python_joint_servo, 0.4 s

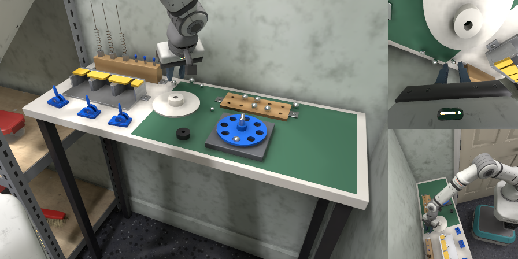R joints -30 51 86 46 28 -81, 628 411 801, 15 48 -87, -95 30 0, 24. Torso joints 443. Camera 189 -224 1192, 49 63 -60, 78 -63 -2
arm.servo_j([-0.518, 0.884, 1.501, 0.801, 0.491, -1.410])
arm.gripper.move(0.024)
torso.move(0.443)

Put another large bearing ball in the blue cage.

arm.servo_j([-0.522, 0.888, 1.495, 0.805, 0.490, -1.418])
